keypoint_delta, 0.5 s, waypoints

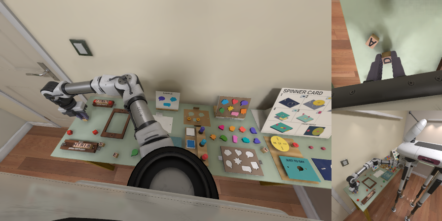R -497 572 358, 1 100 0, 99 -1 12, 20. Base. Head 7 54. Camera 603, 0 81 58, 100 0 0

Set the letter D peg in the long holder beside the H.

R502446456520500496477500505
